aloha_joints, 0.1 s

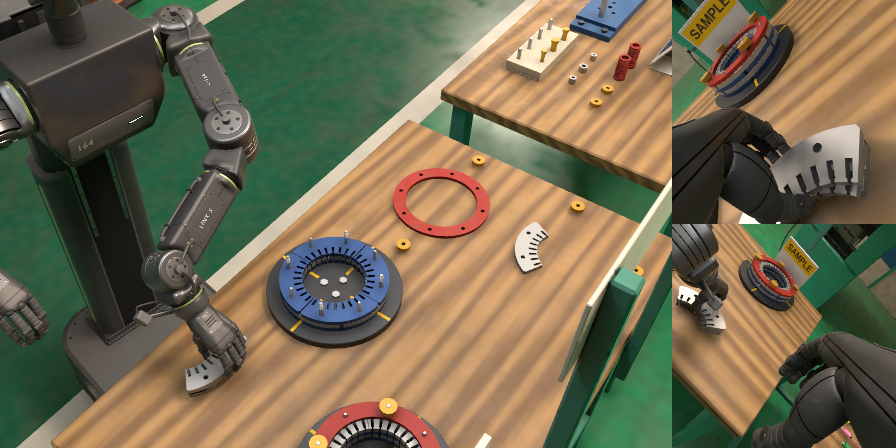R joints 140 88 -123 118 91 -68 14, 454 -360 237, 0 0 -100, 96 29 0, 54, tips 13 6 105, 17 73 105, 4 72 106, -11 72 102, -23 75 92. L joints 82 -11 -101 55 50 -72 88, 597 -127 32, 0 0 -100, -98 -18 0, 39, tips 13 -14 104, 18 -65 105, 3 -65 105, -11 -63 102, -23 -62 92. Torso joints 714. Base. Camera 1290 -482 1172, -50 47 -72, 69 72 -1
[1.423, -0.199, -1.771, 0.964, 0.877, -1.264, 1.540, 0.48, 0.013, -0.014, 0.104, 0.018, -0.065, 0.105, 0.003, -0.065, 0.105, -0.011, -0.063, 0.102, -0.023, -0.062, 0.092, 2.439, 1.536, -2.148, 2.057, 1.581, -1.186, 0.246, 0.67, 0.013, 0.006, 0.105, 0.017, 0.073, 0.105, 0.004, 0.072, 0.106, -0.011, 0.072, 0.102, -0.023, 0.075, 0.092, 0.714, 0.000, 0.000, 0.000]

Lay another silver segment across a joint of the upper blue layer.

[1.452, -0.121, -1.701, 1.112, 0.861, -1.281, 1.447, 0.30, 0.015, -0.040, 0.097, 0.018, -0.050, 0.102, 0.004, -0.056, 0.103, -0.010, -0.060, 0.102, -0.023, -0.061, 0.092, 2.442, 1.536, -2.146, 2.059, 1.581, -1.190, 0.248, 0.67, 0.013, 0.005, 0.105, 0.017, 0.073, 0.105, 0.004, 0.073, 0.106, -0.011, 0.073, 0.102, -0.023, 0.074, 0.092, 0.713, 0.000, 0.000, 0.000]
